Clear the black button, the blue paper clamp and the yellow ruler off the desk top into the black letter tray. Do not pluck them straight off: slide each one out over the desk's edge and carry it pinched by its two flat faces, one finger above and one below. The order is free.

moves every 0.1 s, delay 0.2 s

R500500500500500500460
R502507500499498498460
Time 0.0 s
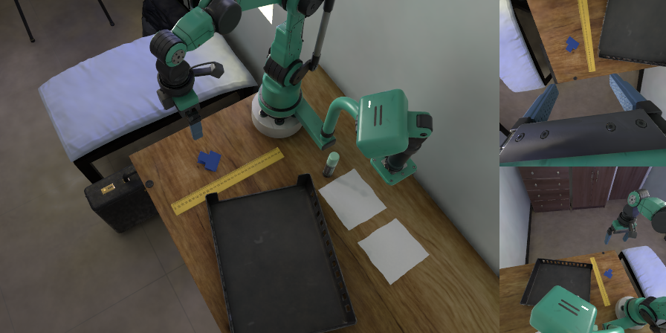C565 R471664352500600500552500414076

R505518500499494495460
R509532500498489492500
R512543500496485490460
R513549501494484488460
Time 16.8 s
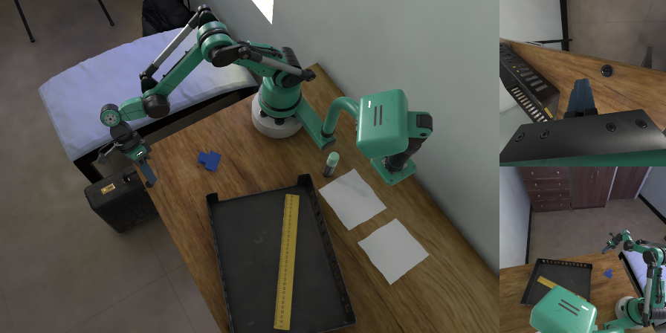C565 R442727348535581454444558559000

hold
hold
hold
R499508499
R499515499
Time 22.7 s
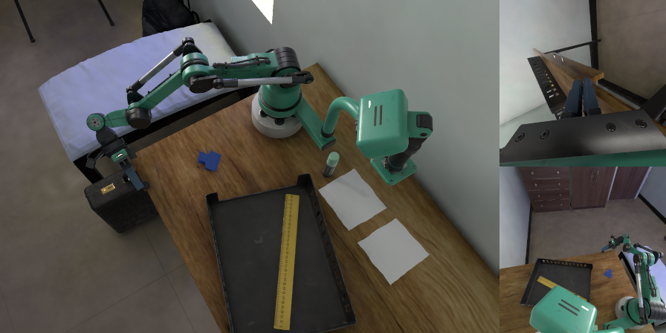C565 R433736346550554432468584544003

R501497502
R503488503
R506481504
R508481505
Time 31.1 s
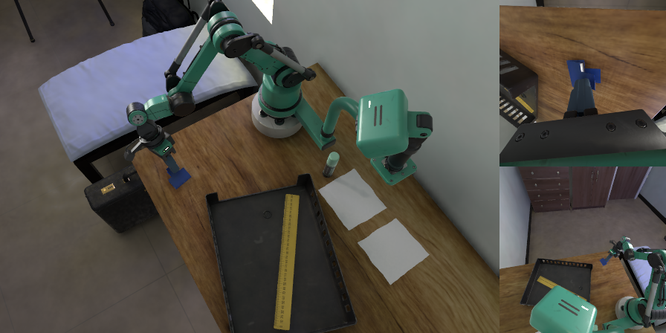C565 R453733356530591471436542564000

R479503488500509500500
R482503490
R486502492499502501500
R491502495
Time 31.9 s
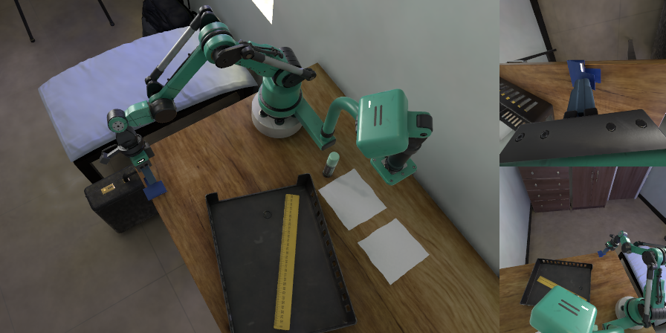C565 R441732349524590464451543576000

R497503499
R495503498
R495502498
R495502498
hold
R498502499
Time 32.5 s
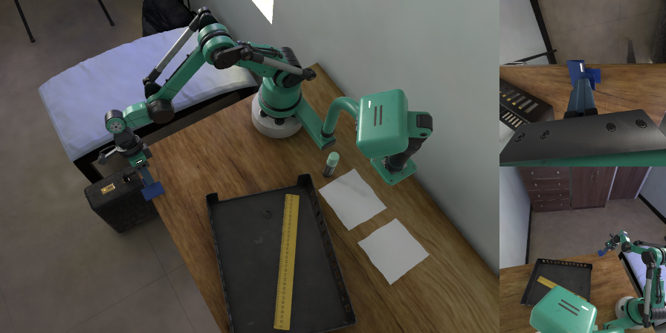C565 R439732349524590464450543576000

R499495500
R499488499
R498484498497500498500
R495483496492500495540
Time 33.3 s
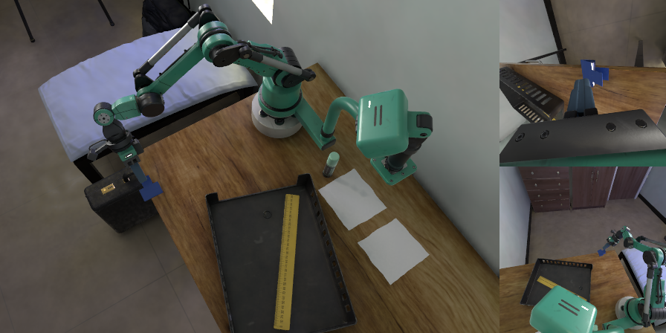C565 R436725347530583454454555570000

R496509496483500489525
R500509498488500492500
R501505499494500496500
hold
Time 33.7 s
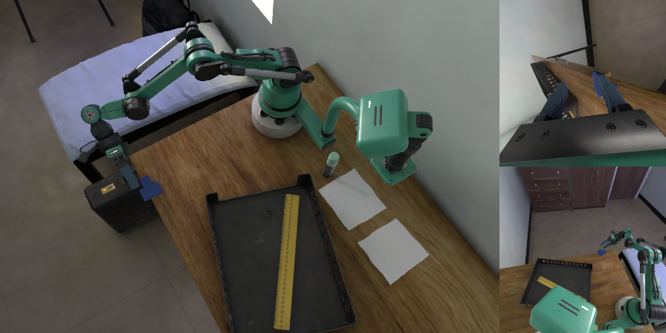C565 R432726344544560433467580550046

hold
hold
hold
R499510501
R499519501
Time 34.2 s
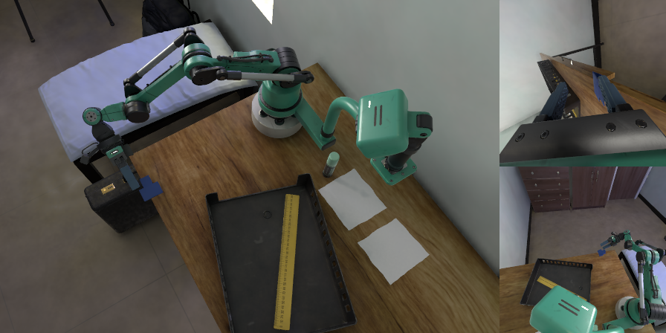C565 R432728343546555430470584546046

R500521500
R502519498
R506513495
R508506492
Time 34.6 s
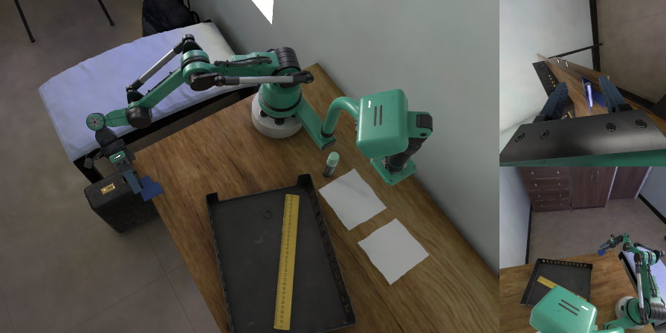C565 R432735343546555430470584546046

R506501494
R502500498
hold
R500500500500500500460
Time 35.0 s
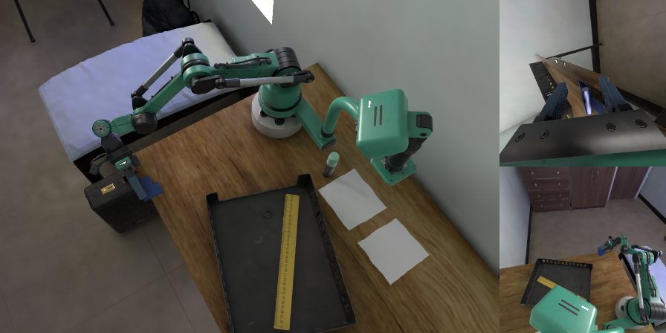C565 R435737341546555430470584546046

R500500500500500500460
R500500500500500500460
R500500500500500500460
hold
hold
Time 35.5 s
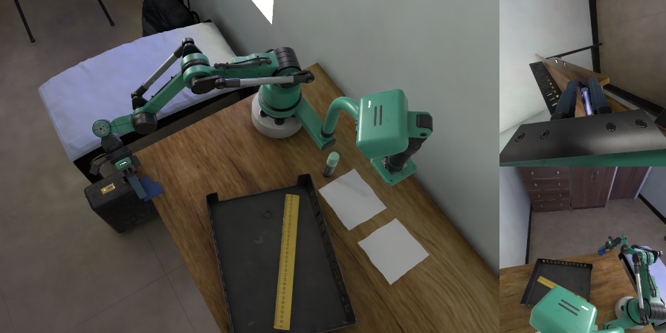C565 R435737341546555430470584546013

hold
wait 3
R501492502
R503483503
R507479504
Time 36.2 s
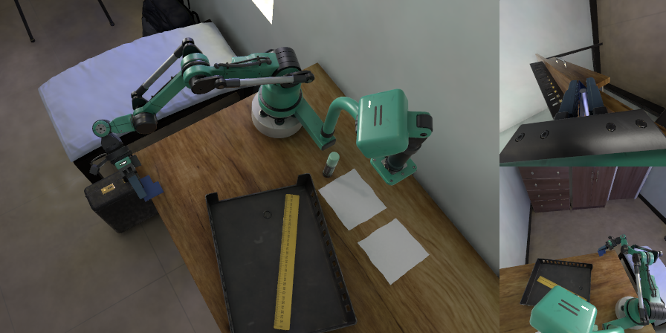C565 R435737341546554430470584546012

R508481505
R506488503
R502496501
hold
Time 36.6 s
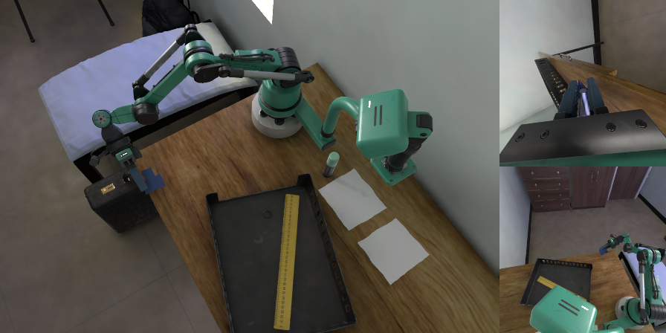C565 R438728343546555430470584546014

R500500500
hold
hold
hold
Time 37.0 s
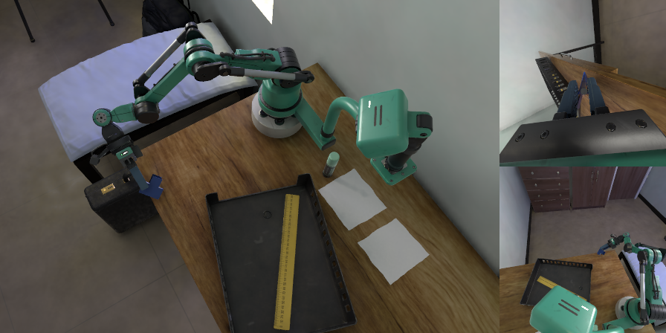C565 R438728343546555430470584546015

R502500500
R506500501
R512500502
R516500502
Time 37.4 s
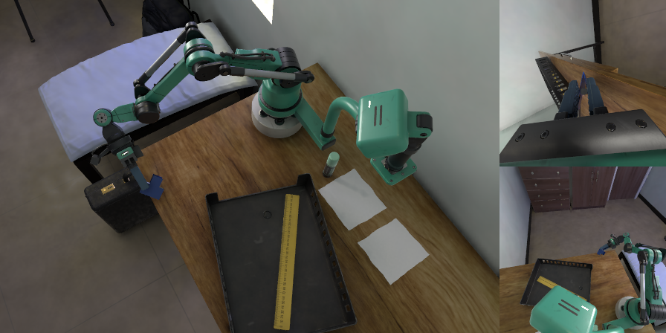C565 R439728343546555430470584546013

R518500502
R516500502
R510500502
hold
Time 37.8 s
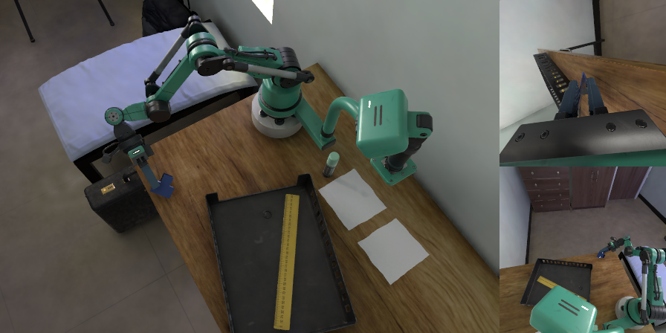C565 R445728344546555430470584546013

hold
hold
R507489495499497501500
R515477489499493501500
R524468482500490501500
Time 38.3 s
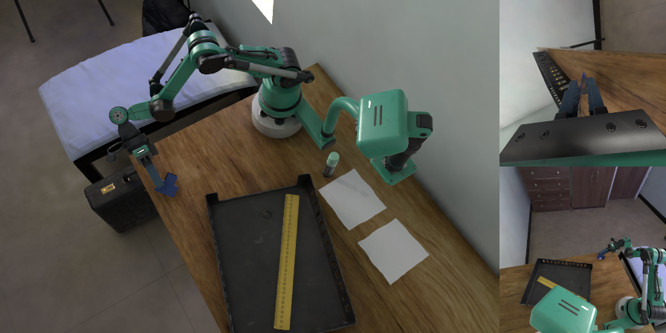C565 R447728344546555430470584546013

R532464476499487502500
R539472472499486502500
R545482467499485502500
R547491465498486502500
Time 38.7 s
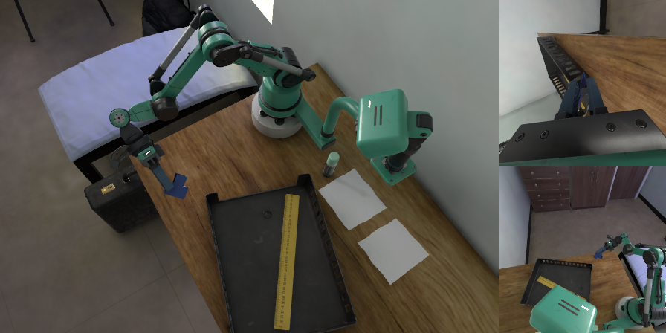C565 R457716337554555437462583540013

R548496464498486502500
R548499465498487502500
R548501464499487502500
R547501464499487502500
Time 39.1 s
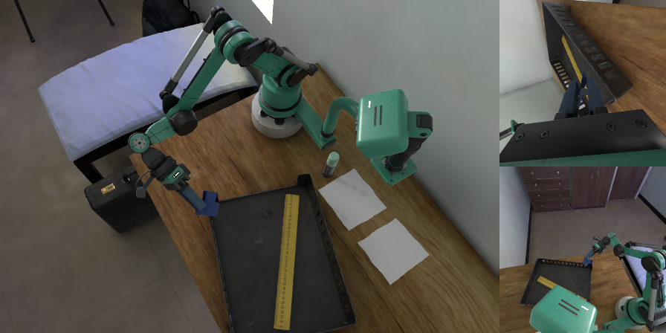C565 R477711323565556449451582529013

R547501464498486502500
R546504465498486501500
R546509465498487501500
R546514465498487501500
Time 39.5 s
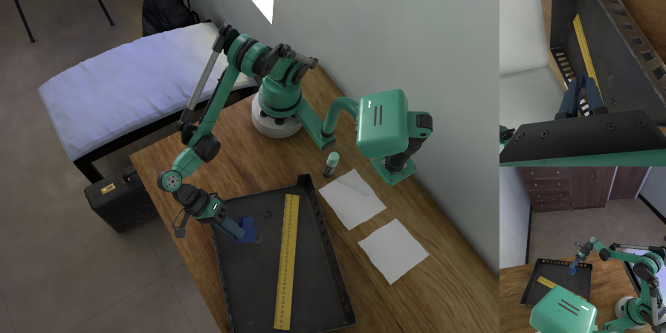C565 R498711308572558462444581517012

R545518465498486502500
R544522465498486502500
R543525467498487501500
R536523472498489501500
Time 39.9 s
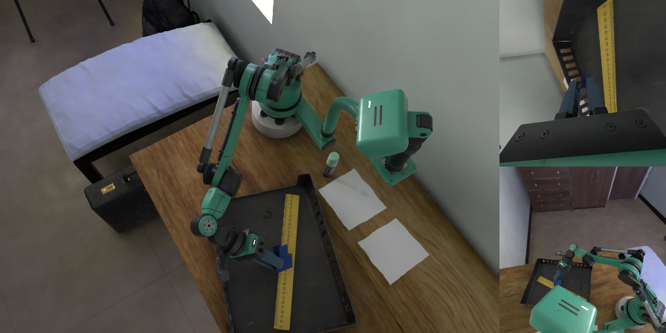C565 R518716293577559476440580503012

R528520478498491501500
R518517486498495500500
R507513494499498500500
R501507499
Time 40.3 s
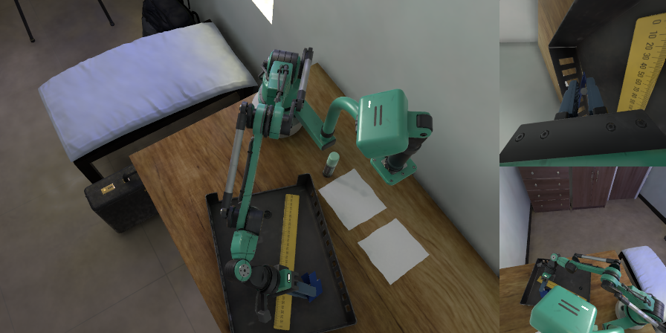C565 R535726281579560488439579490012

R500503500
hold
hold
R500500500500500500511
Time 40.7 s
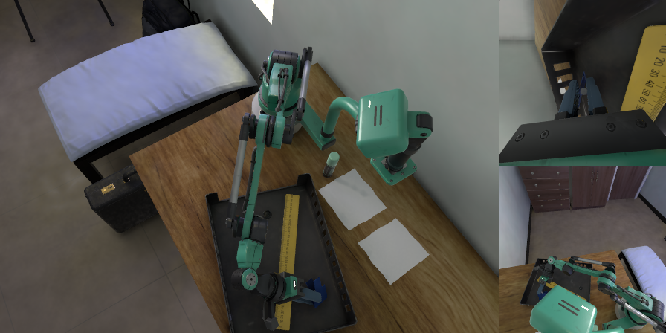C565 R537729280580559489440579488012

hold
hold
hold
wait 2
R497500499
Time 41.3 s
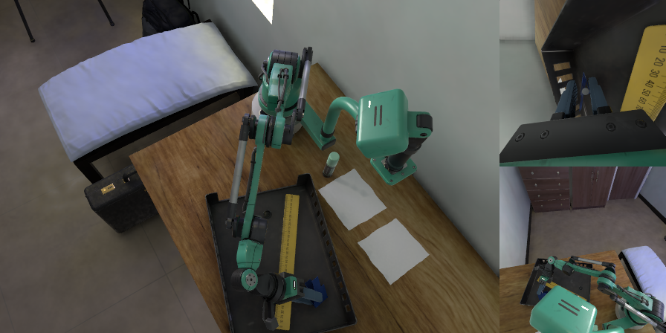C565 R536729280580559490440579488023

R491499499
R487498499
R486496499
R489487499
